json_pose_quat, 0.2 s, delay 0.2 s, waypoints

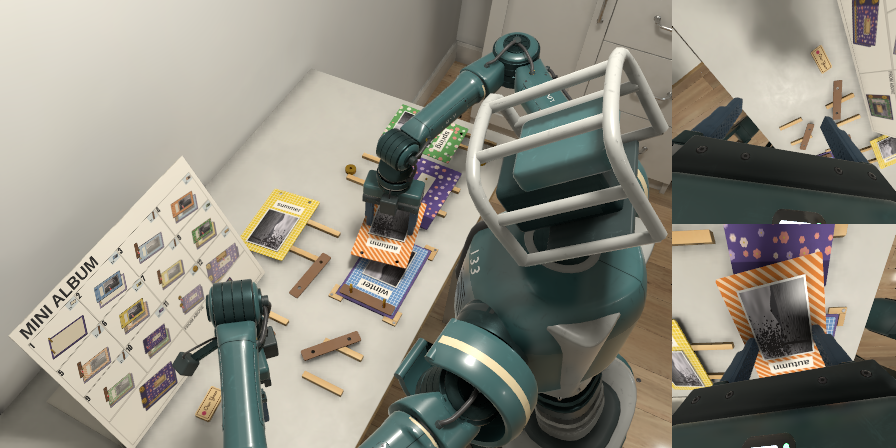R 373 -142 60, 0 0 -100, -95 -30 0, 75. L 332 330 185, -1 1 -100, 80 -60 -1, 110. Base. Camera -54 650 1149, 37 -52 -77, -82 -57 0
{"right": {"position": [0.373, -0.142, 0.060], "rotation": [0.003, -0.806, 0.592, 0.000], "gripper": 0.075}, "left": {"position": [0.332, 0.330, 0.185], "rotation": [0.005, -0.894, -0.447, 0.004], "gripper": 0.110}, "base": [0.000, 0.000, 0.000]}

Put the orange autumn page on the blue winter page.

{"right": {"position": [0.374, -0.142, 0.061], "rotation": [0.003, -0.806, 0.591, 0.000], "gripper": 0.065}, "left": {"position": [0.331, 0.330, 0.185]}, "base": [-0.002, 0.056, -0.097]}
